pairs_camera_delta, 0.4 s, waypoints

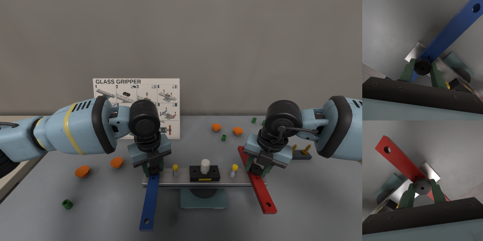R 241 160 478, 0 79 61, 87 30 -40, 37. L -88 160 479, 0 80 60, 89 -28 37, 37. Base. Camera 537, 0 -79 -61

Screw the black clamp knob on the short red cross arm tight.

R: position x=+0 y=+0 z=+0 rotation rx=+0.0 ry=+41.2 rz=+31.6 grip=-10 | L: position x=+0 y=+0 z=+0 rotation rx=+0.2 ry=+39.4 rz=+29.5 grip=-37 | base forward=+0 left=+0 turn_left=+0.0
